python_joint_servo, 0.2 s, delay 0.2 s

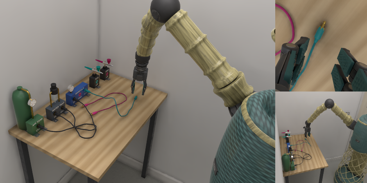R joints 132 14 -46 108 45 -37 10, 536 -674 937, 1 0 -100, -100 2 -1, 50. Torso joints 676. Base. Camera 478 685 1856, 4 -82 -57, -99 -11 9
arm.servo_j([2.304, 0.246, -0.800, 1.879, 0.789, -0.639, 0.179])
arm.gripper.move(0.050)
torso.move(0.676)
base.move(0.000, 0.000, 0.000)

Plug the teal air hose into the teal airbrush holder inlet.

arm.servo_j([2.233, 0.254, -0.776, 1.847, 0.859, -0.628, 0.256])
arm.gripper.move(0.030)
